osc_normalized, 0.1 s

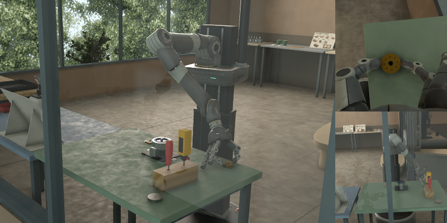R 415 296 819, 30 52 -80, 89 -46 3, 53, tips 0 -39 162, 30 125 157, 0 37 164, -30 124 157. Camera 2114 914 1529, -84 -47 -26, -49 87 2

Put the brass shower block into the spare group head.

[0.000, 0.000, 0.000, 0.000, 0.000, 0.000, 0.42, 0.000, 0.016, -0.012, 0.000, 0.000, 0.000, 0.000, -0.017, -0.013, 0.000, 0.000, 0.000]
